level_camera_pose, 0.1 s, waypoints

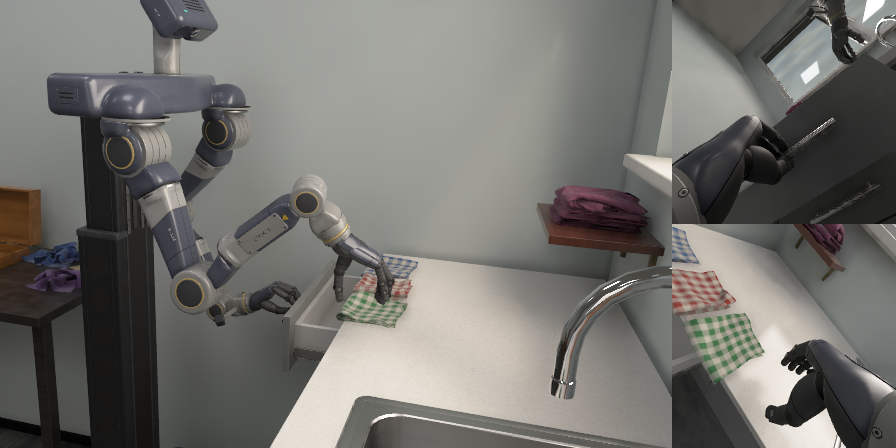R 69 440 1120, 0 100 0, 98 0 19, 65, tips 15 7 124, 21 87 126, 4 86 125, -12 87 122, -28 89 109. L -76 640 1503, 91 33 -23, -31 94 12, 0, tips 16 -41 124, 22 -53 125, 2 -49 125, -13 -54 122, -27 -55 109. Base. Camera 1442, 1 25 97, 100 -5 0
R517610530500600500598500519065t500500500i500500500m500500500r500500500l500500500 L481660626591533477469594512000t500500500i500500500m500500500r500500500l500500500 B500500500

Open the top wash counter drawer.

R517610530500600501598500518065r500499500 L480660626591533476469594511001t504464480i498518491m503508494r501506497l501504499 B500499500
